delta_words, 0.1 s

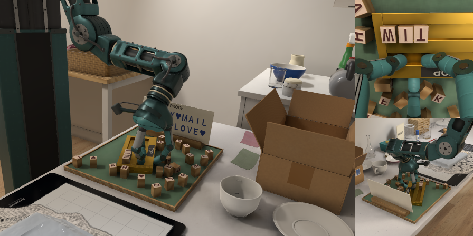R -52 369 688, -10 99 0, 50 5 87, 27, tips 0 -20 151, 18 10 150, -22 12 152. Base. Camera 399, 3 35 94, 100 -8 0

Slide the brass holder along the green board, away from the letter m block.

R left 7 away 1 cw 2 close 17t500505498i494496497m512493495 B500500500
